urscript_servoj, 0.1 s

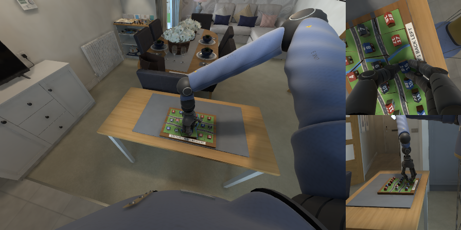R joints 102 25 -124 122 -69 -2 41, 566 -136 73, -5 -17 -98, -79 61 -6, 14, tips 0 -18 176, 15 20 178, -15 16 177. Torso joints 776. Base. Camera 134 -6 767, 64 -1 -77, -2 -100 0
servoj([1.7735, 0.4297, -2.1661, 2.1358, -1.2073, -0.0427, 0.7238])
rq_move(232)
set_thumb([0.000, -0.018, 0.176])
set_index([0.015, 0.020, 0.178])
set_middle([-0.015, 0.016, 0.177])
set_torso([0.776])
set_base([0.000, 0.000, 0.0000])

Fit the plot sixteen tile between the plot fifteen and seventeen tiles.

servoj([1.7695, 0.4326, -2.1652, 2.1271, -1.2061, -0.0318, 0.7250])
rq_move(236)
set_thumb([0.000, -0.017, 0.176])
set_index([0.015, 0.015, 0.177])
set_middle([-0.015, 0.017, 0.178])
set_base([0.000, 0.000, -0.0001])
